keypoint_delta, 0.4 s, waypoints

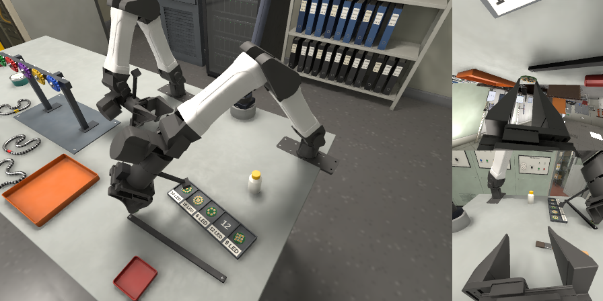R -208 487 665, 80 21 -57, -52 -24 -82, 75. L -239 552 355, -68 71 -20, 27 -1 -96, 29. Camera 594, 0 71 71, 100 0 0

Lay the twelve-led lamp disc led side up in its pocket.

R500500500 L635494461492501521506503515
